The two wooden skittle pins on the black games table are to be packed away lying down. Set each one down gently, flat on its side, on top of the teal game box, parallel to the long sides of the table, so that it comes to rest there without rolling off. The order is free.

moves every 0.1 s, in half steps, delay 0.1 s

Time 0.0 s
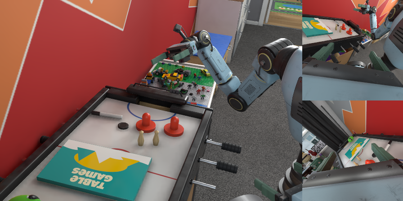C530 R521623534431514429439543567110e609668556 L585637405464524590591489540110e672648334

hold
R500496500 L500496500
R500484500e500484500 L500484500e500484500
R500468500e502468499 L500470500e501468502
R500456500e500458500 L500458500e500458500
R500450500e495454504 L500448500e497454497
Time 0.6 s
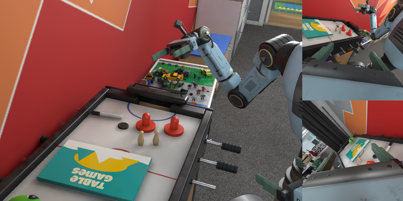C530 R521618534431514429439543567110e608664556 L585632405464524590591489540110e672644333

R500450500e497456503 L500450500e497454497
R500458500e500458500 L500458500e500458500
R500460500e502460499 L500460500e500460500
R500460500e500460500 L500458500e500460500
R500460500e500460500 L500460500e500460500
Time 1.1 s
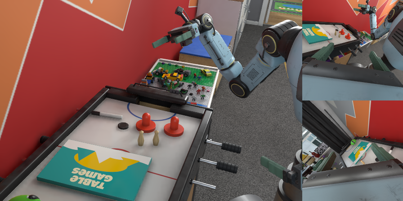C530 R521605534431514429440543567110e608652557 L585619405464524590591489540110e672632333

R500460500e500460500 L500462500e500460500
R500462500e502460499 L500462500e500460500
R500470500e505464496 L500468500e503464503
R500482500e506476493 L500482500e504474505
hold
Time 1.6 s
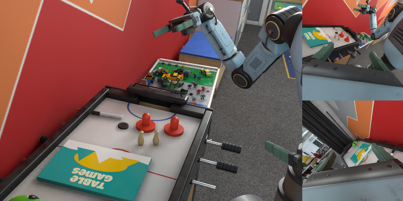C530 R521596534431514429439543567110e608641556 L585610405464524590591489540110e672621333

hold
R500500500
hold
hold
R502522486505500498491
R504548470513498494480
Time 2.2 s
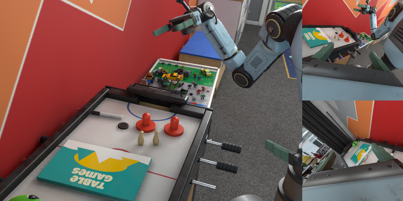C530 R521595534431514429439543567110e609640556 L585609405464524590591489540110e672620334

R506564460518498492500
R506572456522498490485
R509578452526498489500
R511580451527498488490
R514580452529498487500
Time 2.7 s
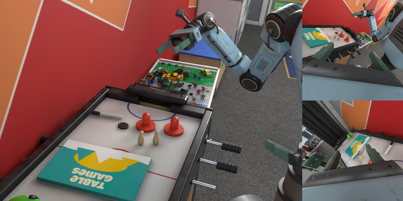C530 R522613523434532432441535573078e616642553 L585609405464524590591489540110e672620334

R512580453528498485489
R512578453528498485500
R511576456529496487491
R510576458529496487500e496504495
R510574458529498487500e490506492
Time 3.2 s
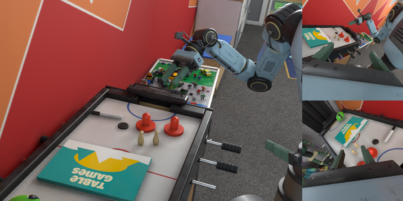C530 R526635510441557443443521579048e621642552 L585609405464524590591489540110e672620334

R505574458528498485500e484508494
R502574462528498485500e474506492
R500570467527498488500e470508487
R498564470524498489500
R491556475520498491500
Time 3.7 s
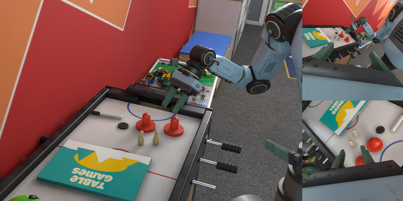C530 R527655499451577460443506582048e616644549 L585609405464524590591489540110e672620334

R487544482515498493500 L500500500
R493526490
R498508496502500499500
hold
hold
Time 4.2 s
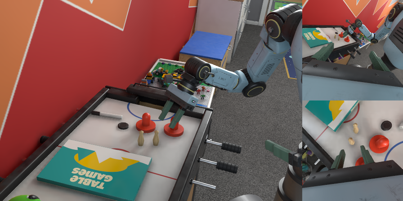C530 R525665494455584468442500582048e610646547 L585609405464524590591489540110e672620334

R489522490
R478544479
R472554477
R473552479
R479542483
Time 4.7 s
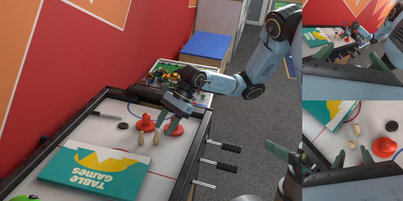C530 R521673491455584469442500582048e609647543 L585609405464524590591489540110e672620334

R486528489
R491516495
R497508497
R497504499
hold
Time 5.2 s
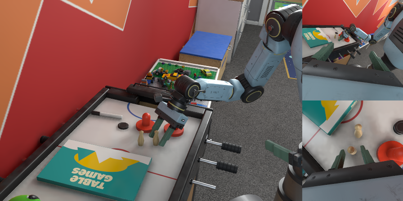C530 R517680488455584469442500581048e607649540 L585609405464524590591489540110e672620334

hold
R500498500500500500472
hold
hold
hold
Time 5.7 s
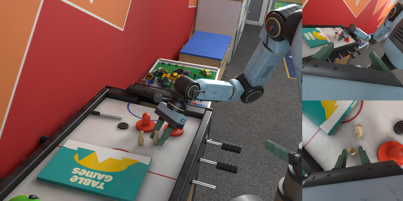C530 R517680488455584469442500581028e607649540 L585609405464524590591489540110e672620334

hold
hold
R499472498499502498500e493502494
R498444496496504495500e479502492
R495432494491512489500e466502487
R492430493488520483500e454502477
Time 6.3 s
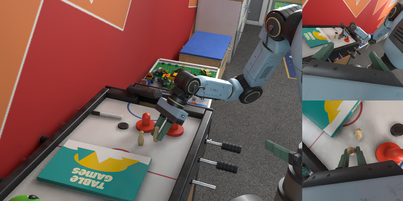C530 R517676488456584468443501582022e604649539 L585609405464524590591489540110e672620334

R488436488484522479500e445498476
R485444485484524479500e438488493
R484450483484526479500e433478508
R484456483483524477500e438474513
R481462482483524477500e441472511
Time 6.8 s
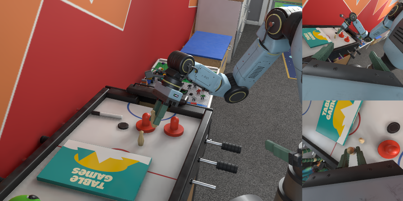C530 R514659485464586465462520590022e589647537 L585609405464524590591489540110e672620334

R478466481484524479500e446470511
R478470481484524479500e450470511
R480474480484526479500e459478501
R479476479484526479500e463480497
R478478479482524480500e467484491
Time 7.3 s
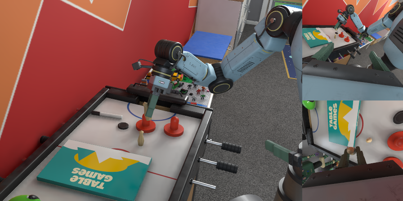C530 R508649479475587458493541591022e575639539 L585609405464524590591489540110e672620334

R476482480482524480500
R478486479484524479500
R479488479483524477500e479496472
R478490479484524479500e479488487
R475492478484526479500e481490487
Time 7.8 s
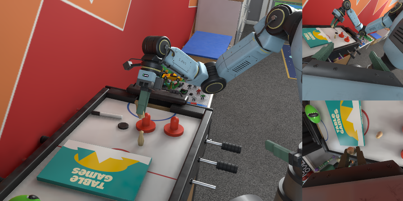C530 R502644473482584449524554581022e567637533 L585609405464524590591489540110e672620334

R475494478484526479500
R477496478484524479500
R476498480484524479500
R476500480482526480500
R478504479484526479500
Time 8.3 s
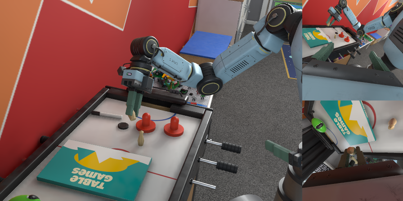C530 R495642468486579440553557563022e563635527 L585609405464524590591489540110e672620334

R477506478484524479500
R475508478484524479500
R476510480484524479500
R477512482484526479500
R476514480484526479500
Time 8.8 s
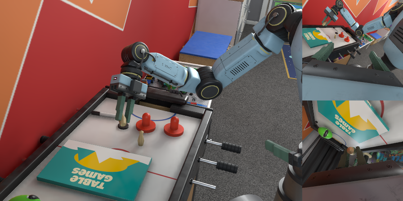C530 R488644462487572431577551538022e561636519 L585609405464524590591489540110e672620334

R476516480484524479500
R477520482484524479500
R477524482484526479500
R477528482484526479500e504506470
R479530483484524479500e504504470
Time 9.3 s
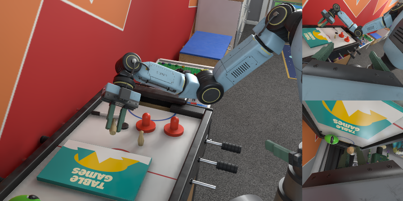C530 R482649456483563424592537510022e561637512 L585609405464524590591489540110e672620334

R479534483484524479500
R480538485484526479500
R483546486484524479500
R484552488487524480500
R485552491487522482500
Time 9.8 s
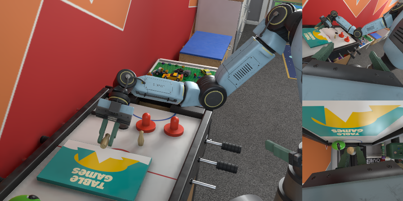C530 R476658452478556420597518486022e562638505 L585609405464524590591489540110e672620334

R490554493488518483500
R494552496491514489500
R497546497495510494500
R500526500498504496500
hold
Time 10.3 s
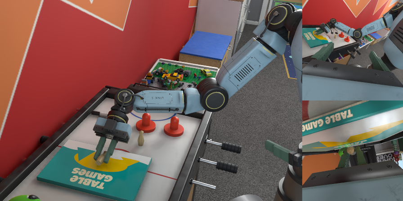C530 R473674450472550418595501468022e563638502 L585609405464524590591489540110e672620334

R500500500
hold
hold
R500504500
R500508500
R498510501
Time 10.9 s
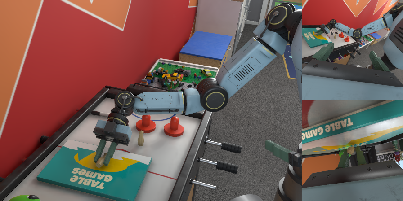C530 R473675450472550418595500467022e563638502 L585609405464524590591489540110e672620334

R498508501
R500506500
R500506500
R500504500
R501506502
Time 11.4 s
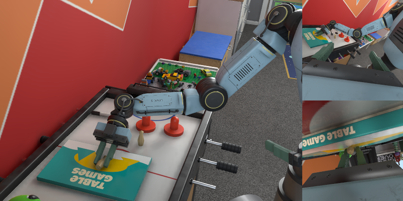C530 R473677450472550418595500467022e562637502 L585609405464524590591489540110e672620334

hold
R500500500500500500500
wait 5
R500500500500500500526
hold
hold
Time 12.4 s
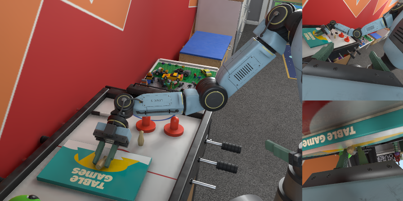C530 R473677450472550418595500468036e562637502 L585609405464524590591489540110e672620334

hold
hold
hold
R509480509504500498500
R516462517508498499500
R522462519518496501500
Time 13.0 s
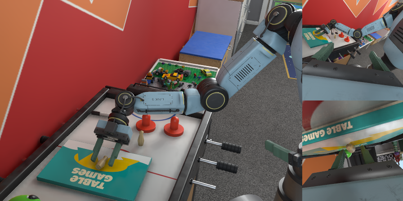C530 R474675451472551419595500468048e563638503 L585609405464524590591489540110e672620334

R523474518529492500500
R525480517532490499500
R527484516534490498500
R529486516535490500500
R529488516535490500500
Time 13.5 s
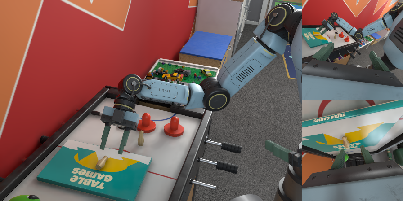C530 R481667456478573435597508476048e566640508 L585609405464524590591489540110e672620334

R527492516535490500500
R527492516535488500500
R527490516534488498500e480484529
R527492516534490498500e473476543
R527494516535490500500e471470542
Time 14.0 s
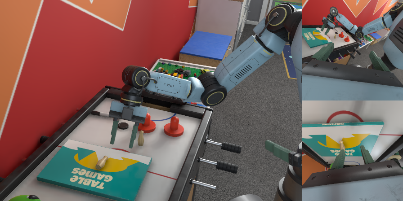C530 R489665461484590461599513490048e563638513 L585609405464524590591489540110e672620334

R527494516535490500500e470468535
R524494515534490498500e467464528
R524498515534490498500e468464521
R525496517535490500500e468462517
R525496517535490500500e468462512
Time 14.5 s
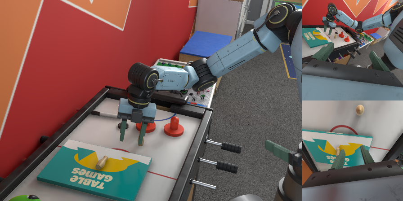C530 R497664465486599492599514504048e555629522 L585609405464524590591489540110e672620334

R524498515534490498500e469462505
R523500516534490498500e471462498
R522500519535490500500e473462494
R521502517534490498500e474464490
R519502518534490498500e476466485
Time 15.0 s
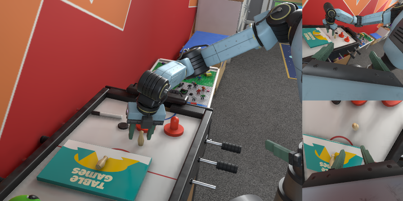C530 R503664470486596524598510517048e547619523 L585609405464524590591489540110e672620334

R517504519535490500500e478470481
R514506518532490499500e481474478
R510508517530492498500e486480478
R506510517526494499500e487480482
R505514515520494500500e490484487
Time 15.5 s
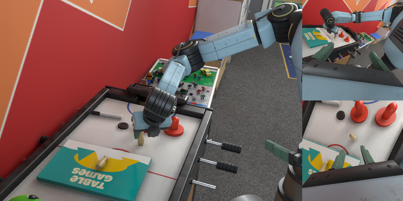C530 R507666476484584551596502528048e541611519 L585609405464524590591489540110e672620334

R502510510
R500502504502500499500
R500500500
hold
hold
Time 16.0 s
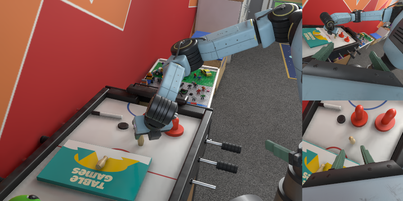C530 R507667478483581556596500529048e540609517 L585609405464524590591489540110e672620334

hold
R495520518e498492510
R489540534e500492520
R488548541e504500523
R489548538e507508521
R492540530e508512514
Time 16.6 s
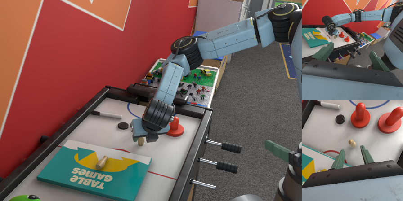C530 R506673482483581556596500529048e540608520 L585609405464524590591489540110e672620334

R493528519
R496514511
R500508504
hold
hold
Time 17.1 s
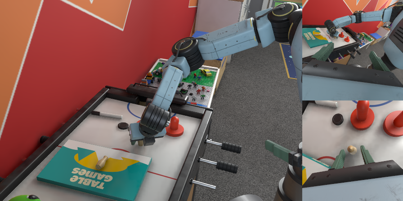C530 R504681489483581556596500529048e542610522 L585609405464524590591489540110e672620334

R500500500500500500472
hold
hold
hold
hold
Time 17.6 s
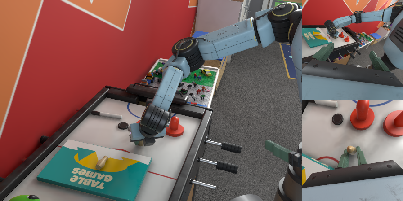C530 R504681489483581556596500529023e542611522 L585609405464524590591489540110e672620334

hold
R498484496494502501500
R498472490485504500500
R497470484477506502500
R495476478472508502500
R492482473469510499500
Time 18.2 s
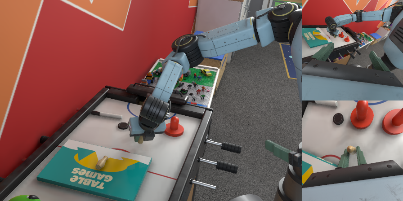C530 R504677487484586548596503526023e542608526 L585609405464524590591489540110e672620334

R493484470467510500500
R492486468466510502500
R492488467466510502500
R491490465465510500500
R491492465465510500500
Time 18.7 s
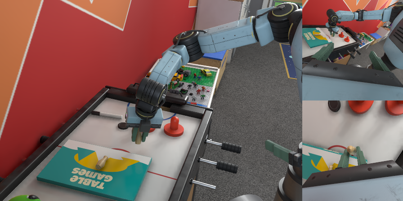C530 R502672478486597520598511515023e543607533 L585609405464524590591489540110e672620334

R491494465467510500500
R489494466467510500500
R491496465466510502500
R491496465466510502500
R491496465465510500500
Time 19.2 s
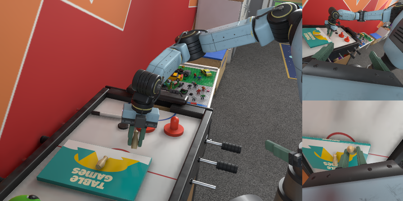C530 R499670468487598489599514501023e545608538 L585609405464524590591489540110e672620334

R489496466465510500500
R489498466468510501500
R489500466468510501500
R489500466465508500500
R490502467465508500500
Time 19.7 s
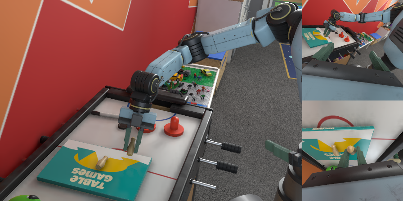C530 R496670458483590460598512487023e549612541 L585609405464524590591489540110e672620334

R491504469466510502500
R492504468466510502500
R491506471467510500500
R491508475467510500500e515522500
R491510480470510502500
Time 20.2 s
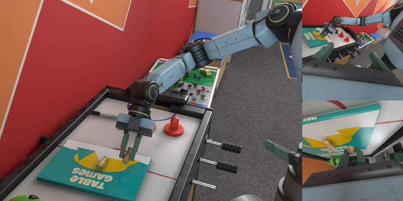C530 R494671449478572434597506475023e554618542 L585609405464524590591489540110e672620334

R495512485475508503500
R497514488478506501500
R497514493485504500500
R498510496491502500500
hold
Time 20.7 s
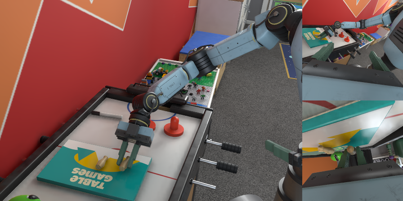C530 R492674445473556422595500467023e558625540 L585609405464524590591489540110e672620334

hold
hold
R500502500
R500506500
R500510500
R500512500
